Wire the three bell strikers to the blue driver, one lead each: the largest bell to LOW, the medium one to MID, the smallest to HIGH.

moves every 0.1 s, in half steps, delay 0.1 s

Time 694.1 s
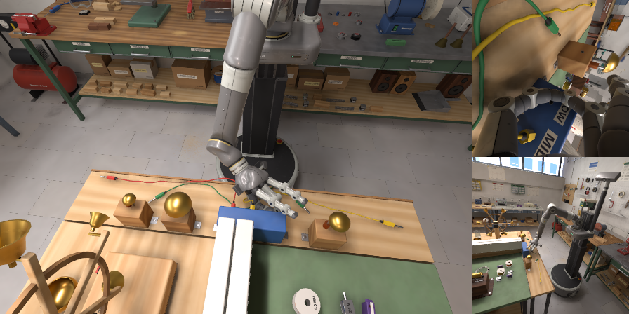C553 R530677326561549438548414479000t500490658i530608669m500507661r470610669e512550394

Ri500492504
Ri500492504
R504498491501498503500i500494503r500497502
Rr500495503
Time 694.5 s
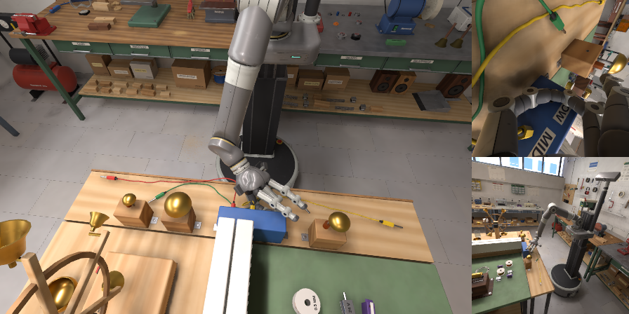C553 R529677325556554438555419478000t500490658i530597675m500507661r470607670e516547394

Ri500498501r500496502
Rr500499501
Rr500498501
Rr500499500
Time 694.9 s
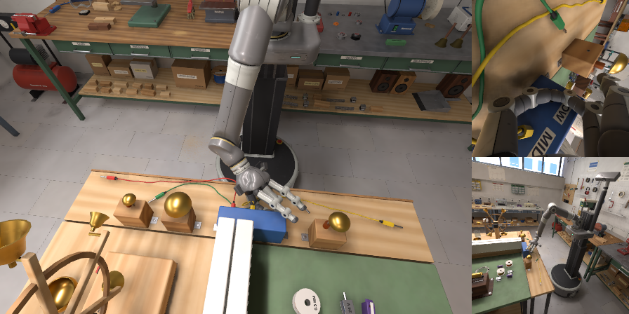C553 R530677325556555438555419478000t500490658i530595676m500507661r470604673e516547394

Rr500502499
Rr500499500
Rr500499501
Rr500500499
Rr500500499
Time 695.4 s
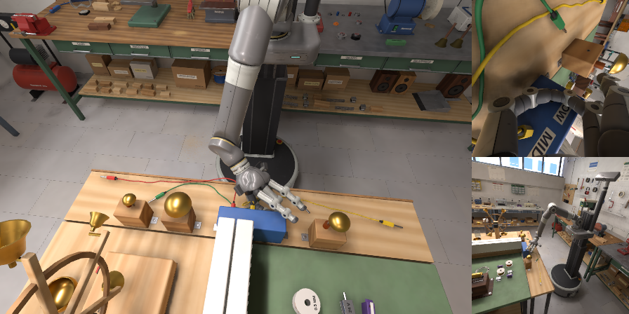C553 R530677325556555438555420478000t500490658i530595676m500507661r470602674e516547394

Rr500500499
Rr500496502
Rr500494503
Rr500494503
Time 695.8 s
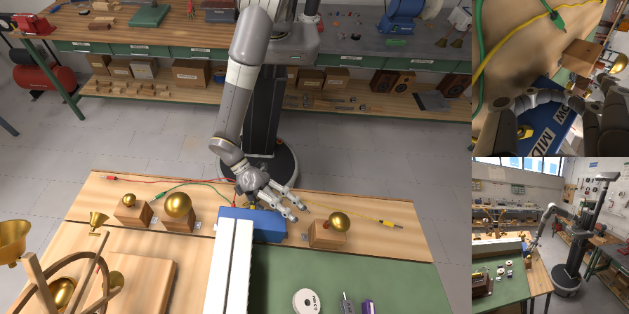C553 R530677325556555438555420478000t500490658i530595676m500507661r470601673e516547394

hold
Rr500497501
hold
Rr500499500
hold
R506494502t500516488i500503499m500473479r500503498
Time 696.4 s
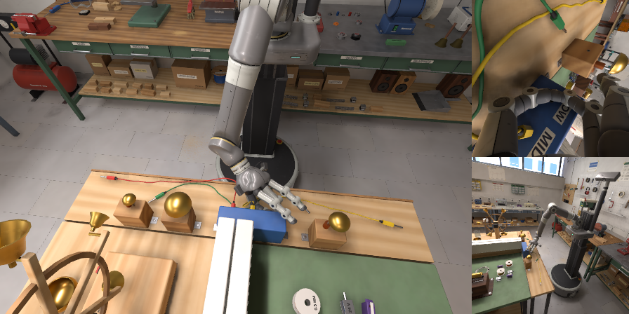C553 R530677325556555438555420478000t500490658i530595676m500507661r470594676e516547394

R509490518t500504494i500514493m500489489r500514493
R509480530500498500500t500489500i500524485m500509497r500521488
R501462534t500485501i500521486m500517500r500523486
R496458531501500498500t500486502i500515489r500518487
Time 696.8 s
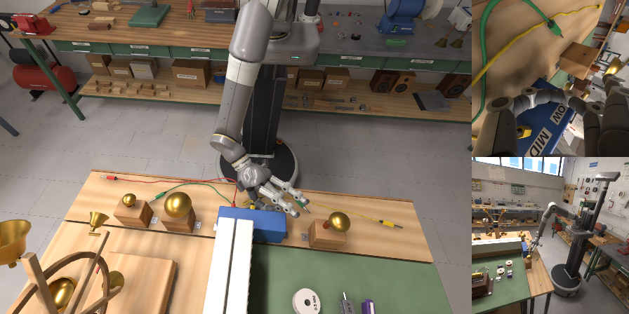C553 R531675328556555438555419479000t500488656i530608670m500507658r470607670e516544395

R497466522i500509493
R499478512t500496500
R501490503500500500500i500502498r500503497
hold
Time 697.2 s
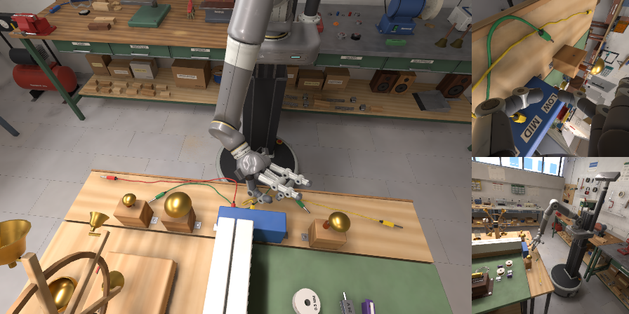C553 R530667334556555438555419478024t500475658i530624657m500523660r470622659e516537399

hold
Ri500503498
R503500507497496505500m500501500
R506500513490490515500i500502498
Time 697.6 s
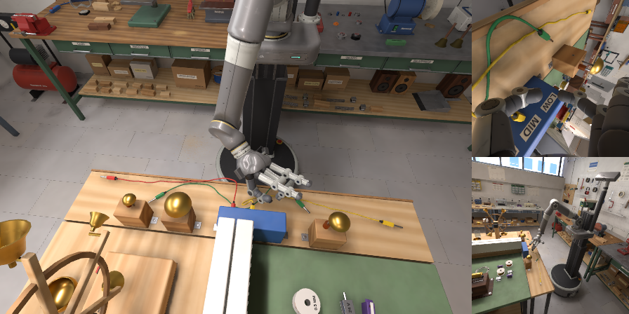C553 R530667334556555438555419479026t500474658i530623658m500523660r470622659e516536399

R508498520482484527500
R511498527476478537500
R513498528472472542500
R511500527471470543500
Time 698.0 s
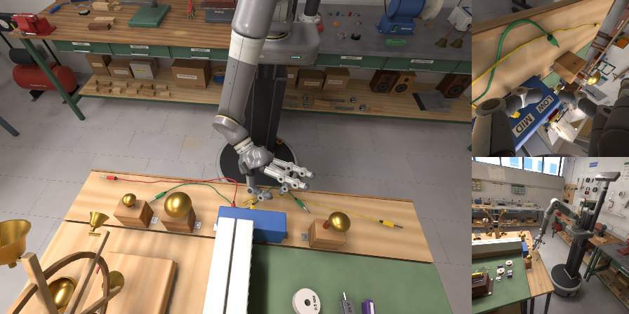C553 R532667339552557437574432500026t500474658i530625657m500524660r470622659e520533400

R509498523473470544500
R509498523475470546500
R510500521476470544500
R511500519476468544500e539490502
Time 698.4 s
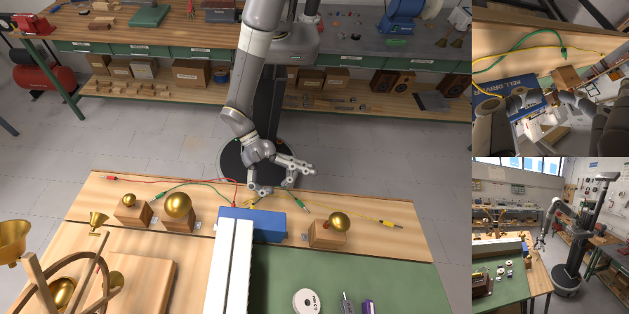C553 R534667343548561436587459527026t500474658i530625657m500524660r470622659e524530401

R509500518476468544500
R509500518477468545500
R509500518479468543500
R512500515480466544500
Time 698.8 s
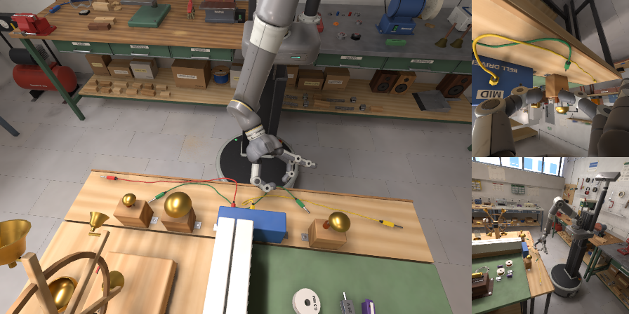C553 R536667347542564436585497553026t500474658i530625657m500524660r470622659e532528402

R513500513480466544500
R516498513480466544500
R514500512482464546500
R515500510483464544500
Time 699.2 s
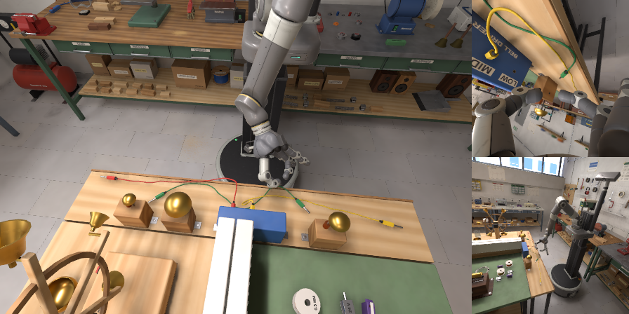C553 R539667351536568436559536572026t500474658i530625657m500524660r470622659e544526404

R516500508484464542500
R516500505484464542500
R517500504486464543500
R518500502486462543500e567504515
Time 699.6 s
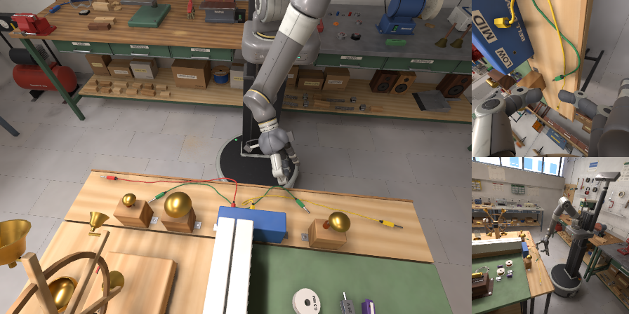C553 R542667353532571437521560578026t500474658i530625657m500524660r470622659e556525407

R518500498486462543500e566506517
R519502496487462544500e560506518
R518500495488460543500e559506520
R516500494490460541500e558508521
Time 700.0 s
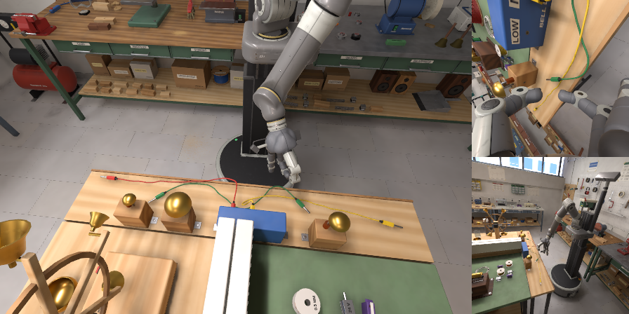C553 R546667352526574438476567570026t500474658i530625657m500524660r470622659e569527411

R517502492490460541500
R516504491490460541500
R514504490491460542500
R514504486492458541500
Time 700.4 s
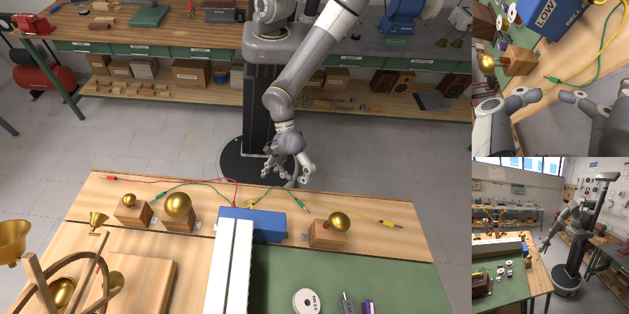C553 R549668351522577440440560554026t500474658i530625657m500524660r470622659e578529414

R513506484492458541500
R511506483493458539500
R510506481495458540500
R509510479495456540500
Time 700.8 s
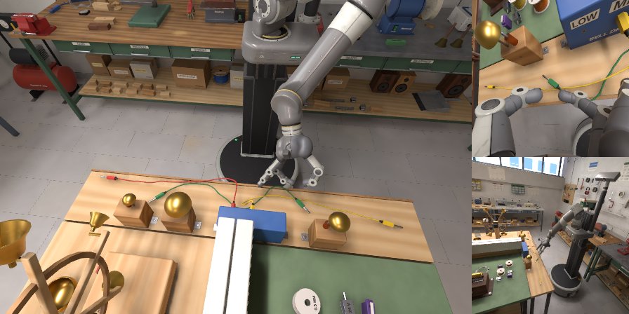C553 R552669347518579442411538526026t500474658i530625657m500524660r470622659e589534418

R509514479496456538500
R506518480497456537500
R507520483498458535500
R506524487498462532500
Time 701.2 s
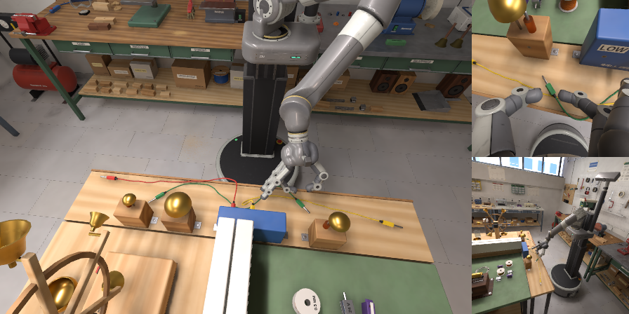C553 R554672343513582445401510491026t500474658i530625657m500524660r470622659e597541421

R503530492497472522500
R501534496498486511500
R498530499
hold
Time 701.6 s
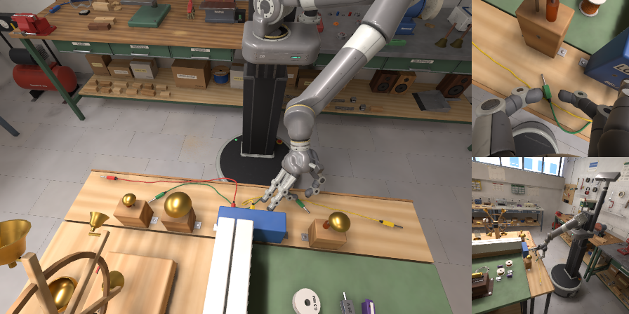C553 R555679341510583446405493470026t500474658i530625657m500524660r470622659e603551421

R500502500
hold
hold
R499516502
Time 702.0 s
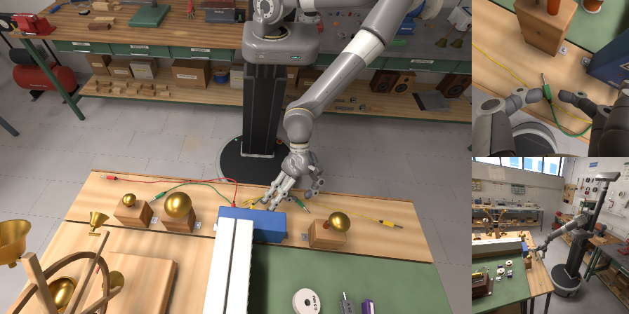C553 R555680341510583446405493470026t500474658i530625657m500524660r470622659e603553421

R498530503503502499500
R499534502
R500528500
R500516500
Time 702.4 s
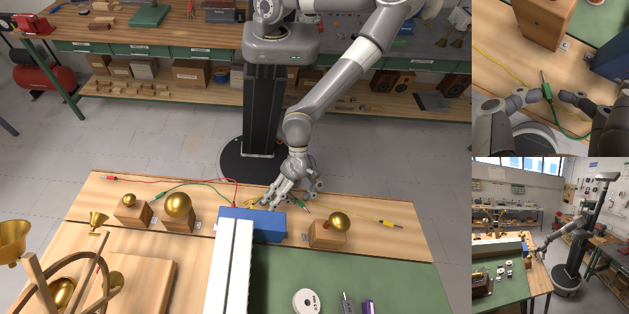C553 R554686341510584447405493471026t500474658i530625657m500524660r470622659e604559419

hold
Rt500499500
hold
Rt500504500m500496500
Rt500505500m500495500r500502498
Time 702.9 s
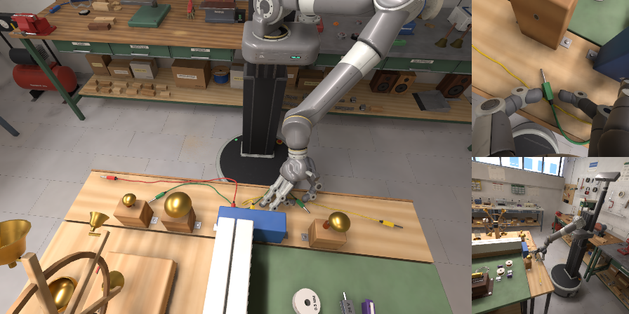C553 R554688341510584447405493471027t500474658i530625657m500524660r470622659e604559419

Rt500505500m500495500
Rt500504500m500495500
Rt500503500m500495500
Rt500503500m500495500
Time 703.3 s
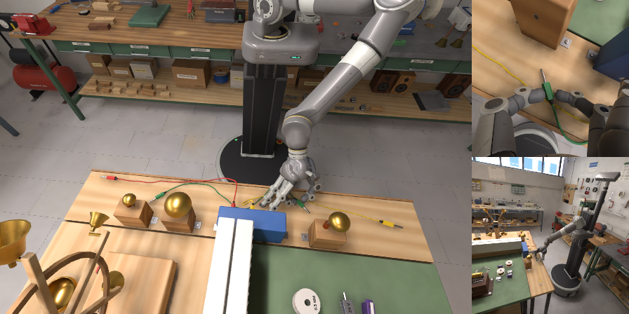C553 R554688341510584447405493471014t500479658i530625657m500517660r470622660e604559419

Rt500504500m500495500
Rt500504500m500495500
Rt500501499m500497499
Rt500504497i500495504m500492495r500499500
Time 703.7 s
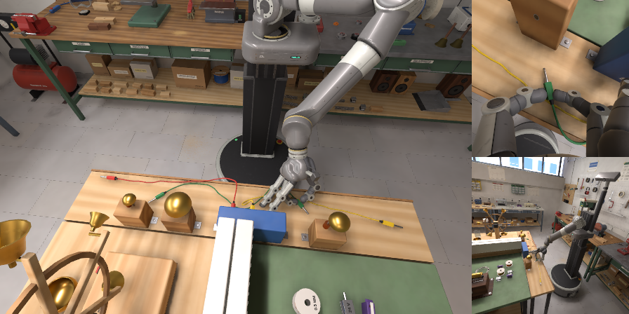C553 R554688341510584447405493471009t500482659i530625657m500514661r470622660e604559419

Rt500508494i500493506m500486491r500496503
Rt500510493i500493506m500484489r500493506
R502502501i500492506m500483490r500492506
Rt500512493i500492506m500481489r500492506
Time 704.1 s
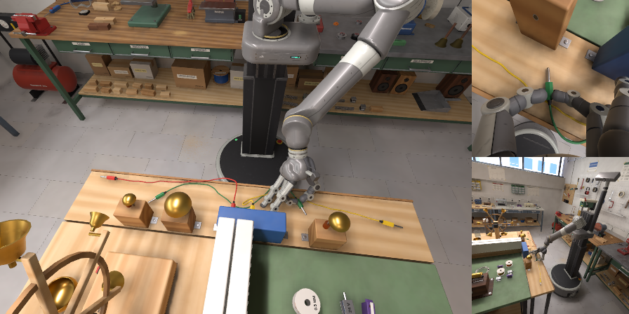C553 R554687341509584447405492471007t500482658i530618662m500512660r470618663e604559419

Ri500492506r500492506
Ri500492505
Rt500512493i500492505r500492506
Ri500492505r500491506
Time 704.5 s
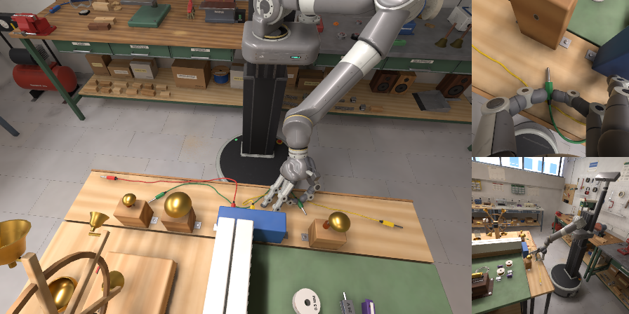C553 R554687341509584446405492471006t500482658i530608670m500512660r470616664e604559419

Ri500492505
hold
hold
hold
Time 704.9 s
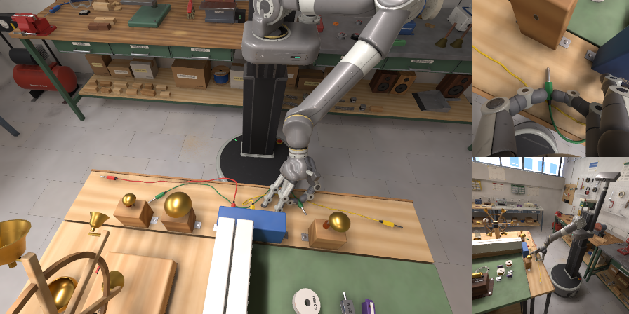C553 R554687341509584446405491471006t500482658i530600675m500512660r470615665e604559419

R499482502
R493462503497502498500
R481456504486510510500t500511494m500484490r500492505
R470462509478520522500t500507496m500489494r500492505
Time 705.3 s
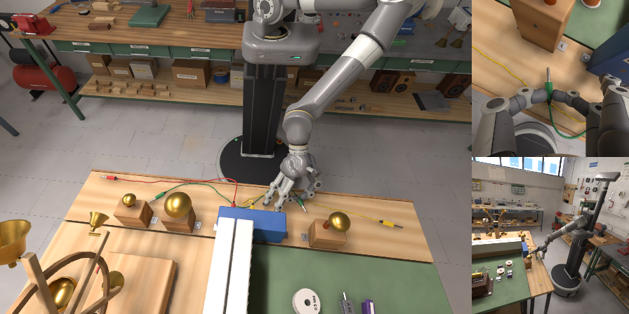C553 R553682341507583444404490473006t500482658i530599675m500512660r470608670e604556420

R471474512478524529500t500506497m500491495r500493504
R469484511482524534500t500507496m500489494e579576595
R467490510487526537500t500508495m500487492e569588596
R471492507490526537500t500510494m500485491r500498501e554584589
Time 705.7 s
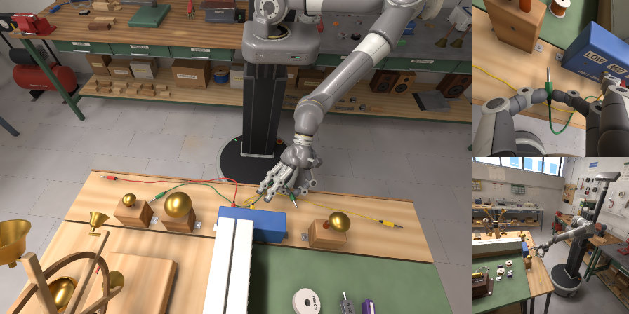C553 R545677343479573435406466492006t500482658i530599675m500512660r470601674e619565437

R472494506495526537500t500511494i500500499m500484490r500498501e533562563
R470494506498526539500t500512493m500482489r500498501e513528528
R467494502503526538500i500499500
R468496501509526537500i500496501r500498500e477464451
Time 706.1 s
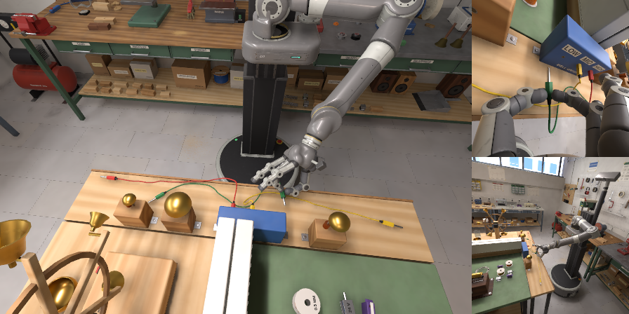C553 R538675345448561440419442510006t500482658i530598675m500512660r470599675e626577449

R468496493510526533500e464458431
R472494484508522527500r500498501e454458421
R479496477506512516500t500509495i500499501m500486492r500497501e458470434
R487496470504504505500t500508495m500488493e467482452
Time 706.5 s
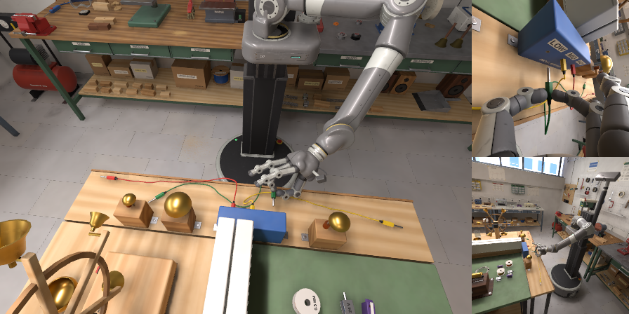C553 R531674343427551454437425518006t500482658i530594676m500512660r470597675e619569436

R493498481t500505497i500499501m500492496r500497501e480490472
hold
R500500500r500501500
Ri500501500r500501500
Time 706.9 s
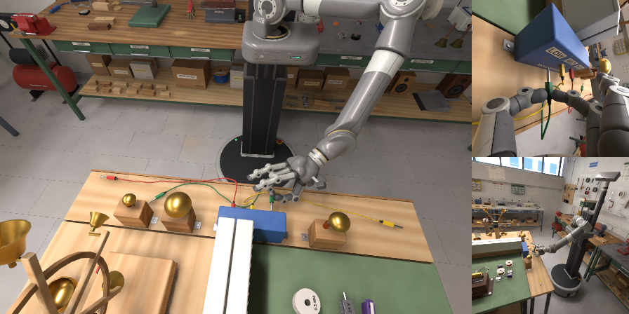C553 R530674340426550455437424518006t500482658i530593677m500512660r470593677e614566429

hold
R499500497500502500500
R500500493e488496485
R499502490500502500500e487492484
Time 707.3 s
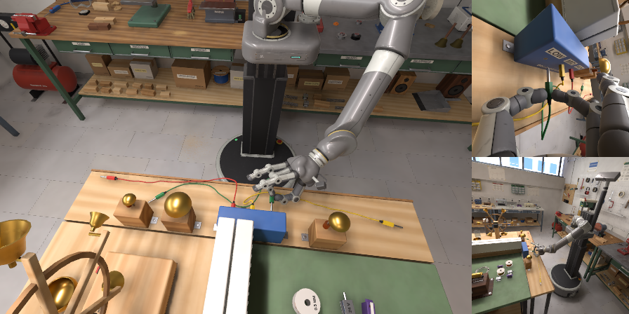C553 R530673339426550456438424518006t500482658i530595677m500512660r470595676e614566429

R499502490e487494484
R501500491497502501500e488498485
R498500492e492498490
R498500492e494502491
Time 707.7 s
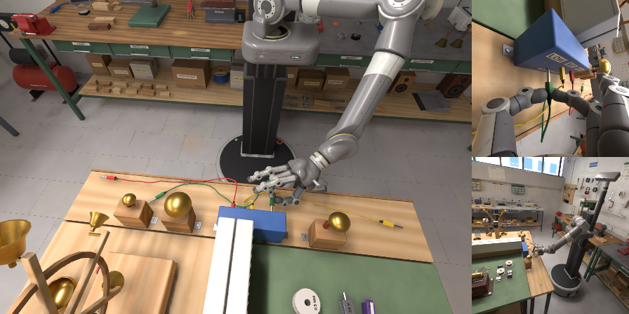C553 R530674337425550456438424520006t500482658i530595677m500512660r470595676e611565425

R499500490e496500495
R499500490e496500495
R498500489e496502495
R498500489e496502495
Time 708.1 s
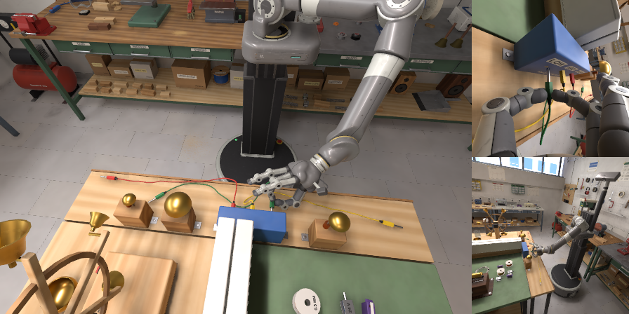C553 R530674335425550456438424520006t500482658i530595677m500512660r470595676e610565423

R498500489e492502490
R498500489t500506497m500489494e492500490
R498500489t500508496m500487492e496500495
R494500494t500505497m500491494r500499500e498504496
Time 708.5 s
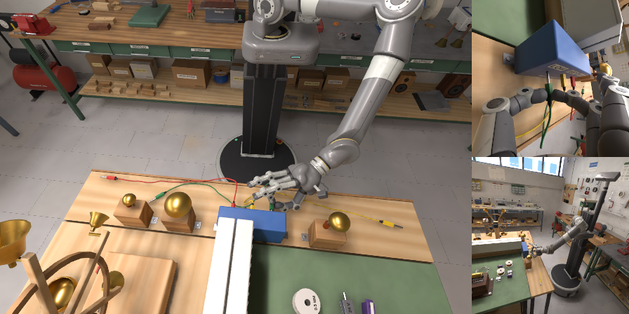C553 R530674333425550456438424520006t500482658i530595677m500512661r470595676e608565422

R493502500e498506496
R492502502t500506497m500490494e500502500
R493502500t500507497m500488493r500501500e502504501
R494502501t500508496m500486491
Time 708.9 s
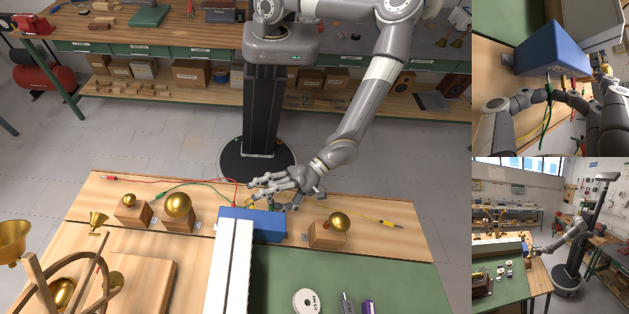C553 R529674332425550456438424520006t500482657i530595677m500512661r470594676e608566422

Rt500509496m500484490
Rt500510495m500482488
Rt500511494m500481487
R496500499501502498500t500509496m500485491
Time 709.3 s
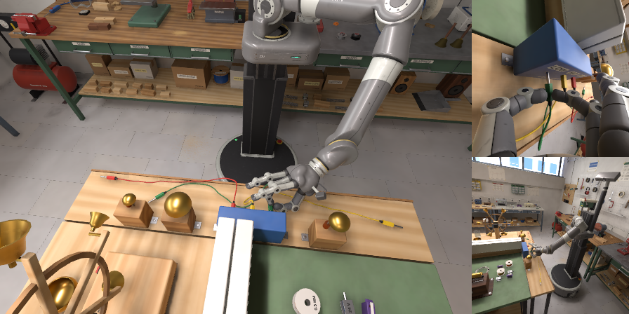C553 R529675332425550456438424520006t500482658i530595677m500512661r470595677e608566422

R492502502500502493500t500503499m500495497
R487506501498500489500t500499500m500501500
R486506503497500486500t500498500m500502500
R486508503498502484500
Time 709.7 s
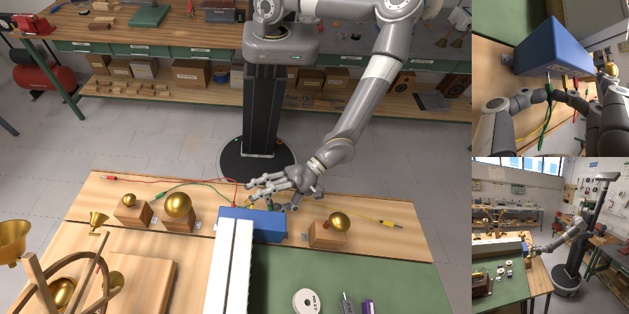C553 R528676332428554456434428520007t500482658i530595677m500513660r470595677e608565421

R489506502499502487500
R493504500500500493500
hold
hold
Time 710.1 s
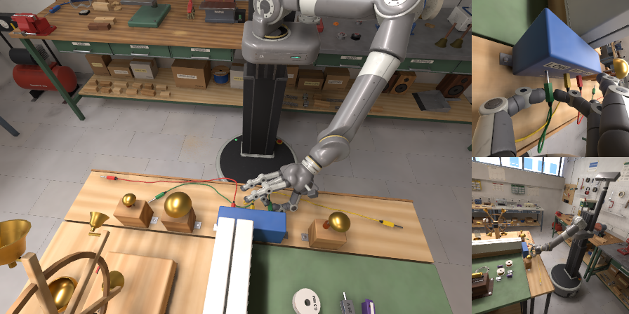C553 R526677333432559456428433521011t500480658i530595677m500515661r470595677e606562420

Rt500504499i500529481m500493496r500529481
Rt500512495i500524485m500482489r500524485
R500500500t500518490i500511493m500473481r500511493
Rt500516492i500492505m500477485r500492505
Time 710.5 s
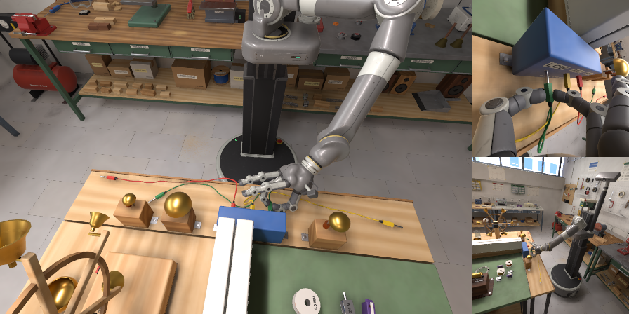C553 R526677332432559456428433521007t500482657i530616664m500512660r470616664e606562420

R500498500i500492505m500477485r500492505
R503494499t500517490i500492505m500474482r500492505
R504492498499500502500t500519489i500492505m500472480r500492505
R503494492501500513500i500492505r500492504
